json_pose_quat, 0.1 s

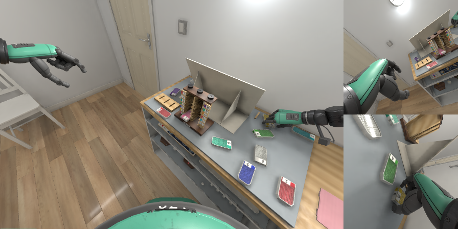R 491 -554 31, 41 -14 -90, 34 94 0, 38, tips 15 10 125, 15 82 126, 6 44 75, -10 40 66, -21 39 60. L 467 341 334, 26 -23 -94, -72 60 -35, 38, tips 15 -10 124, 15 -83 125, 6 -44 74, -10 -40 66, -22 -39 59. Base. Head 0 45. Camera 101 0 539, 67 0 -74, 0 -100 0
{"right": {"position": [0.491, -0.554, 0.031], "rotation": [0.218, 0.170, 0.960, -0.036], "gripper": 0.038, "thumb": [0.015, 0.010, 0.125], "index": [0.015, 0.082, 0.126], "middle": [0.006, 0.044, 0.075], "ring": [-0.010, 0.040, 0.066], "little": [-0.021, 0.039, 0.060]}, "left": {"position": [0.467, 0.341, 0.334], "rotation": [0.071, -0.414, 0.893, -0.160], "gripper": 0.038, "thumb": [0.015, -0.010, 0.124], "index": [0.015, -0.083, 0.125], "middle": [0.006, -0.044, 0.074], "ring": [-0.010, -0.040, 0.066], "little": [-0.022, -0.039, 0.059]}, "base": [0.000, 0.000, 0.000], "head": [0.001, 0.785]}

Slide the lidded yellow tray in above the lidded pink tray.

{"right": {"position": [0.492, -0.555, 0.028], "rotation": [0.218, 0.170, 0.960, -0.037], "gripper": 0.034, "thumb": [0.015, 0.012, 0.125], "index": [0.015, 0.077, 0.126], "ring": [-0.010, 0.041, 0.066], "little": [-0.021, 0.038, 0.059]}, "left": {"little": [-0.021, -0.039, 0.059]}}
